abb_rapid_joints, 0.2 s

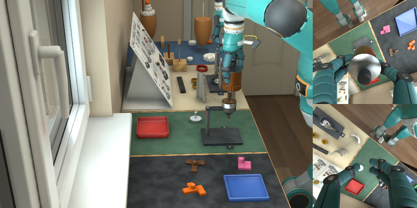R joints 138 82 -80 121 125 -95 -58, 383 -183 248, -10 4 -99, -63 77 9, 21, tips 0 -20 145, 12 18 146, -12 18 146. L joints 155 53 -97 110 -55 79 143, 398 22 239, 0 0 -100, 49 87 0, 48, tips 0 33 145, 12 -34 147, -12 -31 146. Torso joints 359. Base. Camera 651 1365 836, -1 -89 -46, -100 2 -2
T_ROB_R: MoveAbsJ [138.1,81.9,-80.0,121.0,124.6,-94.6,-58.3], vmax, fine, tool0;
T_ROB_R: g_MoveTo 21.2;
T_ROB_R: Set_thumb [0.0,-20.0,145.2];
T_ROB_R: Set_index [11.5,18.3,146.3];
T_ROB_R: Set_middle [-11.5,18.3,146.3];
T_ROB_L: MoveAbsJ [154.6,52.8,-96.6,110.3,-54.5,78.7,142.7], vmax, fine, tool0;
T_ROB_L: g_MoveTo 48.5;
T_ROB_L: Set_thumb [0.0,33.0,145.2];
T_ROB_L: Set_index [11.5,-33.8,146.6];
T_ROB_L: Set_middle [-11.5,-31.2,146.4];
Set_torso [358.9];
Set_base [0.0,0.0,0.0];

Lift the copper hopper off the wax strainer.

T_ROB_R: MoveAbsJ [138.2,73.0,-79.8,118.4,123.8,-91.9,-52.8], vmax, fine, tool0;
T_ROB_R: g_MoveTo 21.7;
T_ROB_R: Set_thumb [0.0,-20.0,145.3];
T_ROB_R: Set_index [11.5,18.7,146.4];
T_ROB_R: Set_middle [-11.5,18.7,146.4];
T_ROB_L: MoveAbsJ [153.7,61.8,-95.1,115.8,-55.3,82.0,140.7], vmax, fine, tool0;
T_ROB_L: g_MoveTo 33.5;
T_ROB_L: Set_thumb [0.0,6.4,136.7];
T_ROB_L: Set_index [11.5,-9.9,140.4];
T_ROB_L: Set_middle [-11.5,-11.0,141.0];
Set_base [0.0,-0.1,0.0];
